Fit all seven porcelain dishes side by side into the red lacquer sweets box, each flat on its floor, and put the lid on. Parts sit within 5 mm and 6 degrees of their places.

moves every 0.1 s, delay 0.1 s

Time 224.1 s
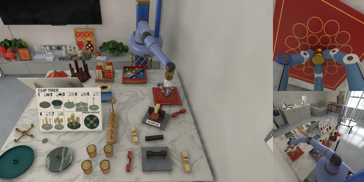C540 R564744540500600500507500600019t500481645i515509645m486508645e523652604

R495460506t500514493i485489490m514491491
R486464514t500516492i482488488m517490489
R476474523t500518491i480486486m519488487
R467487533t500519490i478486485m520488486
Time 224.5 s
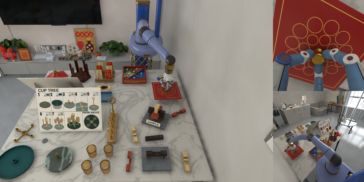C540 R560729544500600499507501600019t500481645i515509645m486508644e513637606

R462495540
R460499542
R459499542
R459499542
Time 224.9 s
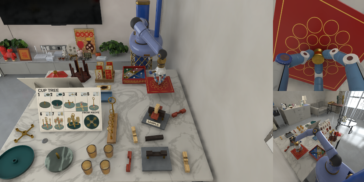C540 R547727558500600499507502600019t500481645i515509645m486508644e500626612

R460499542
R459499543
R460499541
R459500542
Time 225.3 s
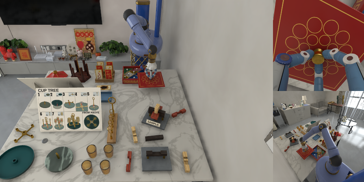C540 R530727575500600498507502600019t500481645i515509645m486508644e487614623

R459500542i479485485m519487487
R460499542
R460499542e478485533
R461499540
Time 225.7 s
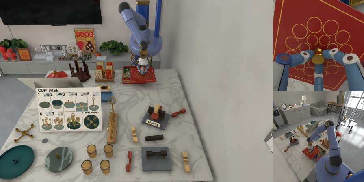C540 R512727595500600499507501600019t500481645i515508645m486508644e475604640

R464499536501499500500
R473499528
R482499519
R492499509
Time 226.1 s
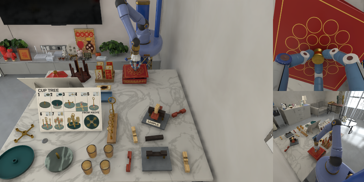C540 R500727608500600499506501600019t500481645i515508645m487508644e471600649

R497500503
hold
hold
hold
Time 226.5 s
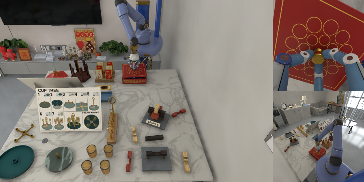C540 R497728610500600500506500600019t500481645i515508645m487508644e470600651

Rm518487488
hold
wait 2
R502503501500502500500
R503507501501504500500
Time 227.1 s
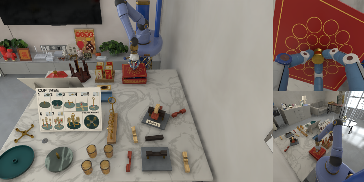C540 R497728610500600500507500600019t500481645i515508645m486508644e470600650

R502508501
R500506500500502500500
R499503499
R498501498499500500500
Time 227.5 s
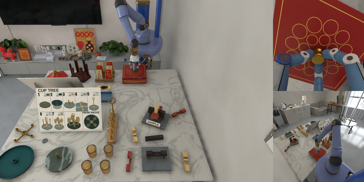C540 R498731610500600500510500599019t500481645i515508645m486508644e470601648

R498501499
R500502501499500501500
R502502501498500502500
R501502501
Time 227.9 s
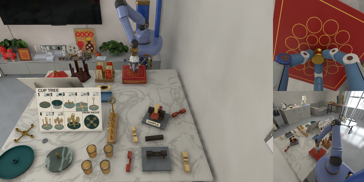C540 R498733610499600499510502599019t500481645i515508645m486508644e471602646

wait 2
R500500500t500515492i483489489m513490492
Rt500505498i494496497m505496498
R500499500t500499500i501500500m499500500
R500497500t500499500i501501500m499501500
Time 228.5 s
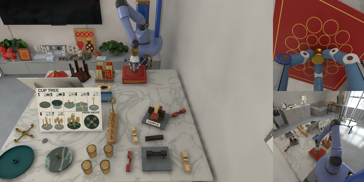C540 R498733610498600498510502599019t500481645i515508645m486508644e472601646

R500492500t500499500i501501500m499501500
R500484500t500498500i501501500m498501500
R500471500t500494500i505503500m494503500
R500460500t500488500i511506501m488507501
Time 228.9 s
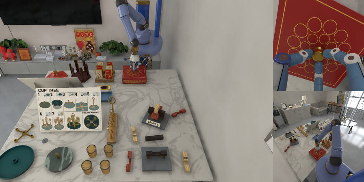C540 R498728610498600498510502599024t500478646i517510645m484510645e473597651

R500455501t500484500i516509501m484509501e505479536
R500456501t500481500i518511501m482511501
R500465500t500487501m486508501
R500478500
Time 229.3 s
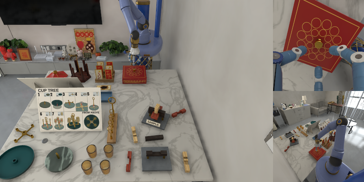C540 R498712610498600498510503599058t500462646i532518646m469518646e476590663

R500489499
hold
hold
hold
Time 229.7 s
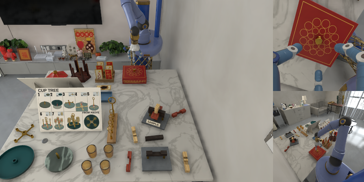C540 R498705610498600498510502599074t500455647i539522646m461523647e477587667

hold
hold
hold
hold
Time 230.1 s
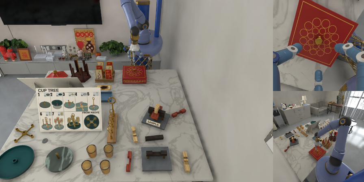C540 R498706610498600498510502599074t500454647i539522646m461523647e477588667

hold
hold
hold
